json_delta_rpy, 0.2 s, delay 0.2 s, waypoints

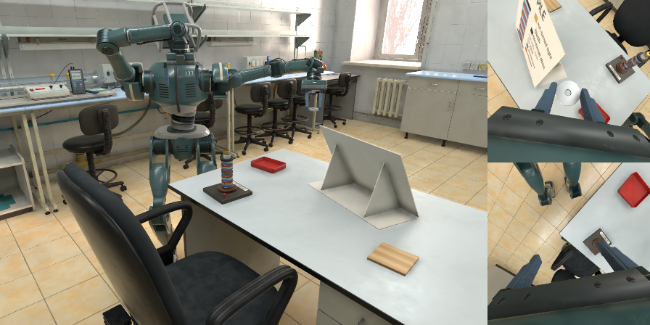R 351 35 431, 0 0 -100, 0 100 0, 110. L 369 608 323, 59 -15 -79, -24 -97 0, 45. Base. Camera 1824 99 618, -93 12 -35, 13 99 0

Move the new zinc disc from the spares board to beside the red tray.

{"right": {"position": {"x": 0.3, "y": 0.6, "z": 0.4}}, "left": {"position": {"x": -6.1, "y": -70.7, "z": -65.7}, "rotation": {"roll": -0.2, "pitch": 0.0, "yaw": -14.5}, "grip": 0.32}, "base": {"forward": 0.1, "left": 0.2, "turn_left": 0.0}}
